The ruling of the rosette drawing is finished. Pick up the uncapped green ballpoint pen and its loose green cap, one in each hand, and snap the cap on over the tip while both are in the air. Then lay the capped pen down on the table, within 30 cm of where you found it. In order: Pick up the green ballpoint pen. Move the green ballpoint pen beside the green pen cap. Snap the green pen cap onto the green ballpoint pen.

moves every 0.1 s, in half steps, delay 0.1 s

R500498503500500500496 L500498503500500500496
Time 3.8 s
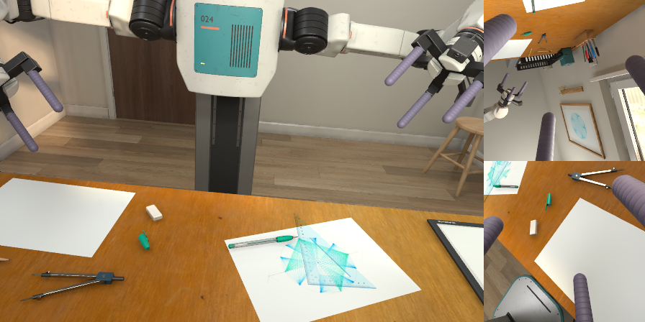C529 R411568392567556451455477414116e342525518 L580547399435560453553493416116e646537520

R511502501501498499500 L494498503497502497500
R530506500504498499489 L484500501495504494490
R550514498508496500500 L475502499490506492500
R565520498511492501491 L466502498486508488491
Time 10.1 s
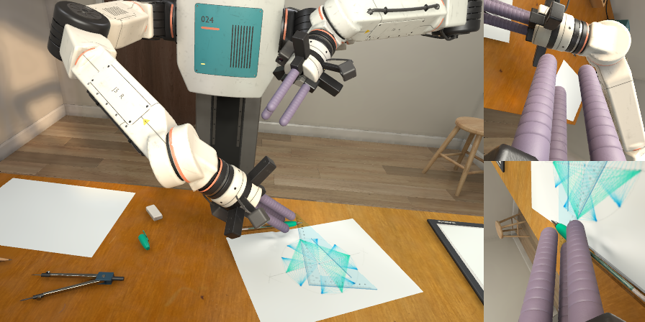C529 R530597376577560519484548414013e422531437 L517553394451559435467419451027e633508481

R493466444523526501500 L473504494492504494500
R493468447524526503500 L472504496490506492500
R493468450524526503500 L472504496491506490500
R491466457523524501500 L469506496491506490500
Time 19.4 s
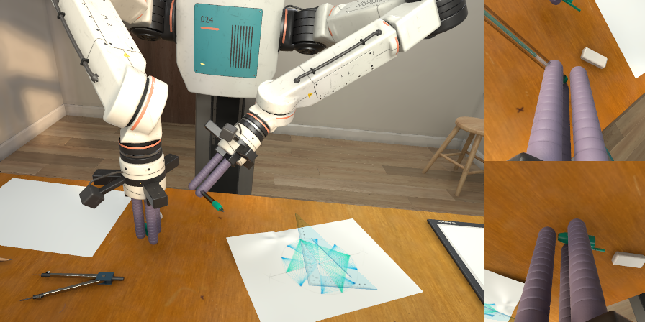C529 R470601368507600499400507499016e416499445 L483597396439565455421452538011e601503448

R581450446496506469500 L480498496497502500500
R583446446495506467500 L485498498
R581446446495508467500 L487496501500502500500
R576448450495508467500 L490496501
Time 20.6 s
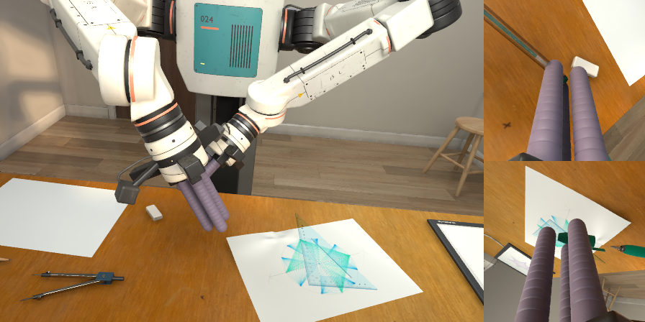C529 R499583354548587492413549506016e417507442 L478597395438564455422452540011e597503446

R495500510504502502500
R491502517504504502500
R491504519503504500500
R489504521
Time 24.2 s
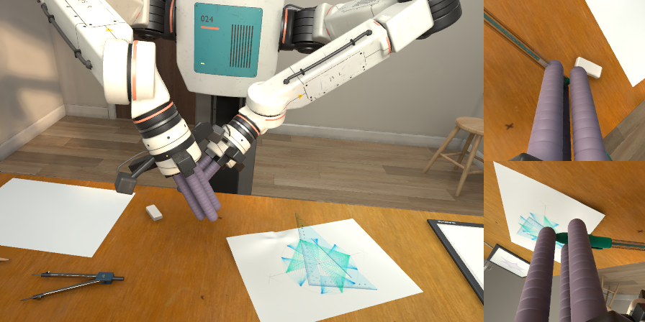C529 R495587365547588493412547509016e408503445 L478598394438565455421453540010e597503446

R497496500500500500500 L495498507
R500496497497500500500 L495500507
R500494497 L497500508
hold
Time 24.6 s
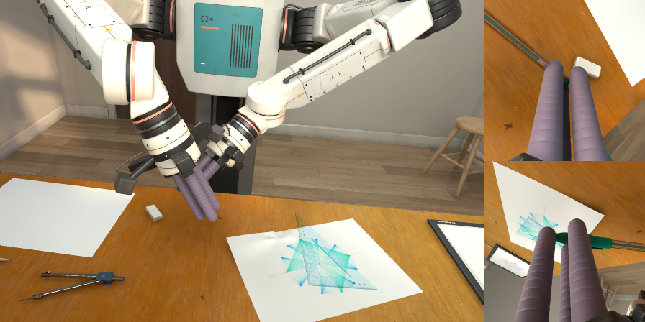C529 R494587365547588494412547509016e408503445 L478598394438564455422453540010e597503446

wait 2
R500496500 L498500504
R501498501500500500500 L500500500500500500521
L500498500
R500498503
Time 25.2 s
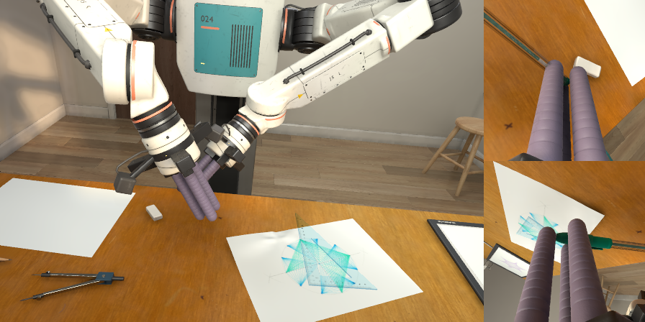C529 R495587365547588494412547509016e408503445 L478598394438564454421453540022e597503446

hold
L501498504
L508490509
L515480513
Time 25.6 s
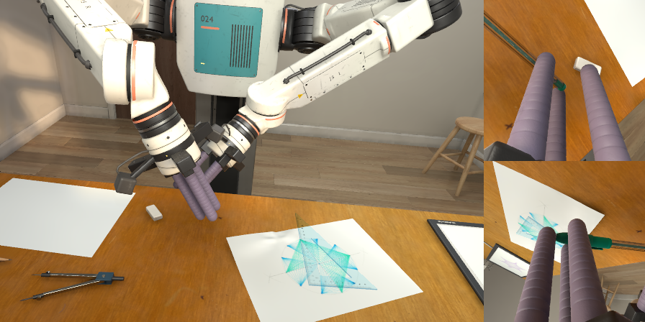C529 R494587365547588494412547509016e408503445 L479598394438564455421453540031e598503447

R500500497500502503500 L515480513e515488513
R500506494501502507500 L515486511e512494511
R496518498502504514500 L515486511e511488512
R490530504503506521500 L521484511500500500504e515486516
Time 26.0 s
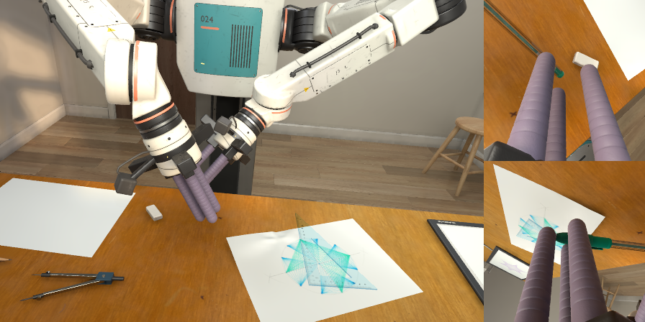C529 R494588364543590494411544511016e412502444 L482594397438564455422453540031e601500450

R484538509506508527500 L529482511e523484522
R484544512508508533500 L535482514500500500506e526482525
R482544510508508536500 L539480513e528480531
R482544510505508536500 L542480513501500499503e528478534
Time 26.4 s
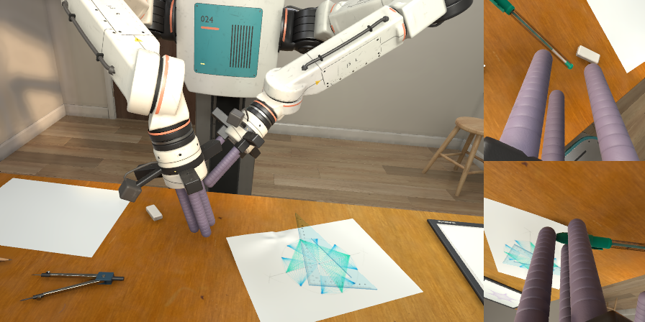C529 R491597365523597497404523517016e424501442 L489590399438564455422452540039e608496456

R482544510504506531500 L540482512501500499500e524478532
R484544509504506526500 L533484513e518478529
R490544507503504516500 L525488510e512482522
R496540504501502507500 L519488507500500500503e508484517
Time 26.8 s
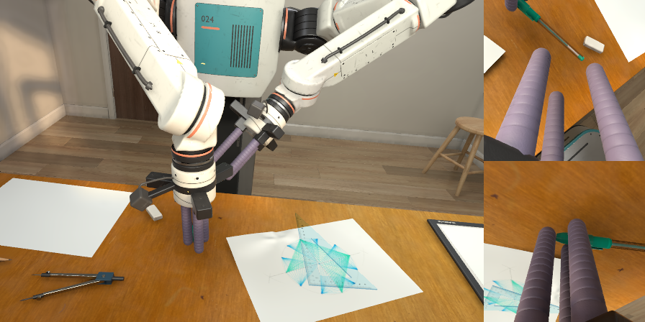C529 R488608367501600500403501523016e436505441 L497587402438564455422452540042e613492464

R496528501 L514490506
R497518503 L510494505
L506496503
R500500503
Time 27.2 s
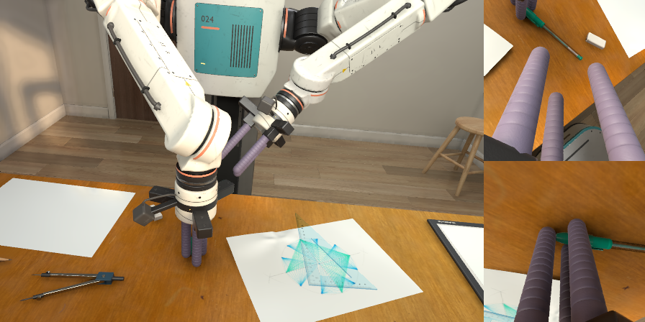C529 R488613367499600501403499523016e437507440 L501585402438564455422452540045e615490466

hold
hold
R499500501500500500511
hold
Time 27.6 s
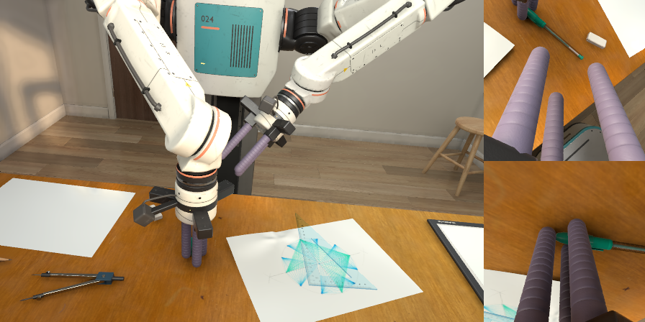C529 R488613367499600501403499523018e437507440 L501585402438564455422452540045e615490466

hold
hold
R499494501
R499480501
R500460503497500497503
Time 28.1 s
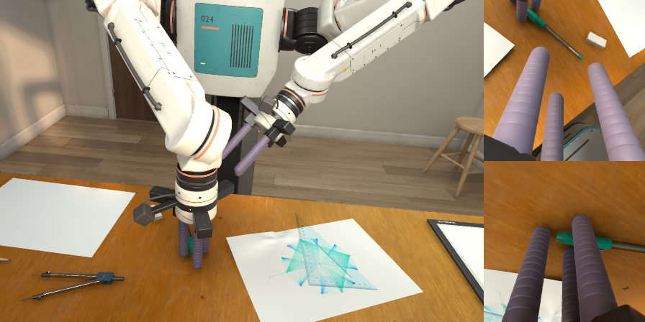C529 R488612367499600501403499523028e437506440 L501585402438564455422452540045e614490466

R500442506494500497500
R495436510486500496510
R492436512478500493500e463430528
R494440514476500492505
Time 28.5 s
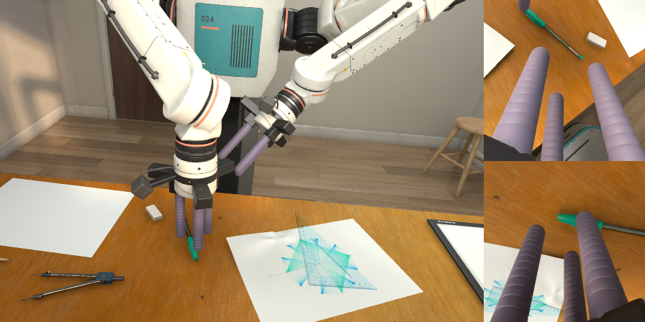C529 R487599368503599490403505523038e430493445 L501585402438564455422452540045e615490466

R495448513479500492500
R497462511483500494500
R497474508489500497500
R498484507493500498500
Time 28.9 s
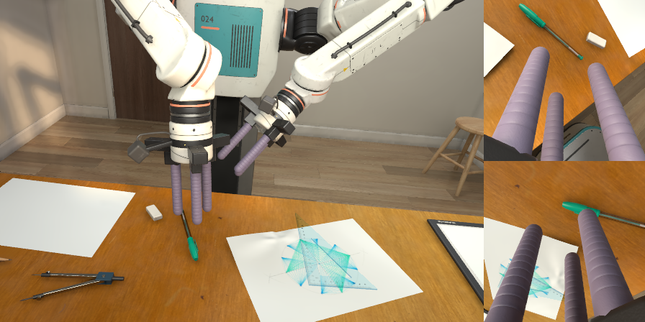C529 R487591370507597477403512522042e424483451 L501585402438564455422452540045e615490466

R498492504
R499496501500500500503
hold
hold
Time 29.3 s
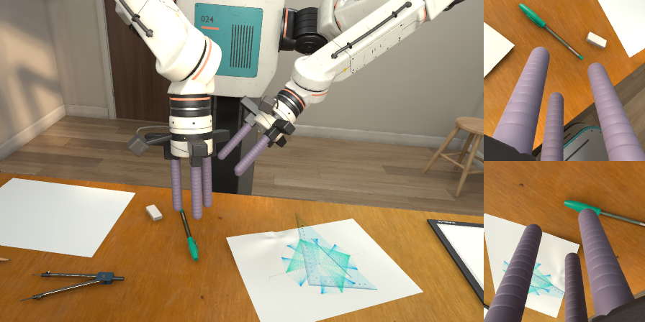C529 R487590370507597476403513522045e424482452 L501585402438564455422452540045e614490466

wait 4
R496498501
hold
hold
hold
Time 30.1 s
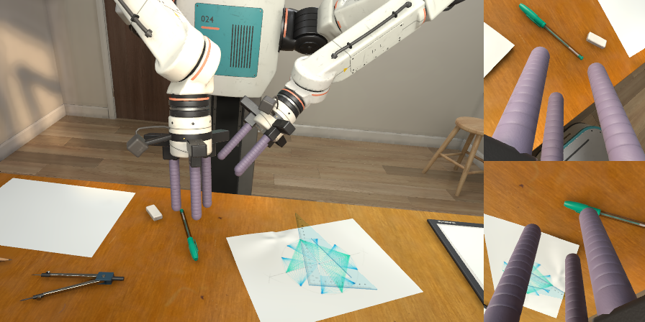C529 R486590370507597476403513522045e424482451 L501585402438564455422452540045e615490466

hold
hold
hold
hold
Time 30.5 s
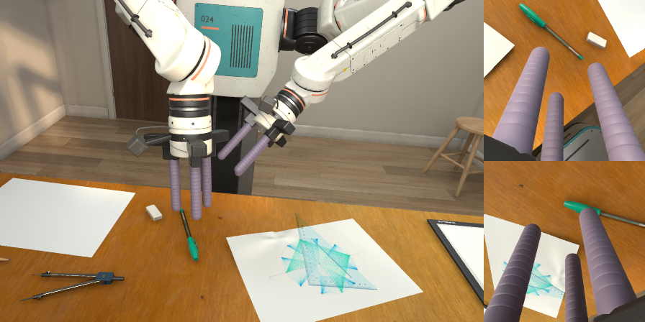C529 R486590370507597476403513522045e424482451 L501585402438564455422452540045e615490466

hold
hold
hold
hold
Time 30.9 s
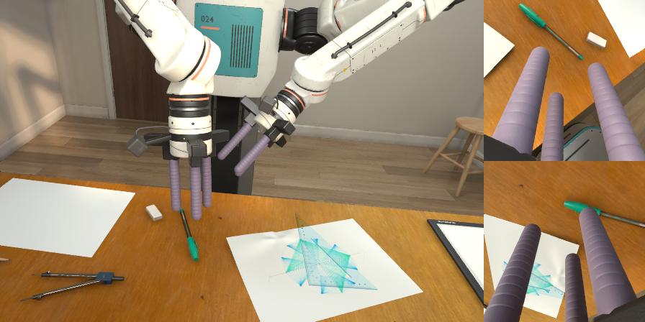C529 R486590370507597476403513522045e424482451 L501585402438564455422452540045e615490466

done
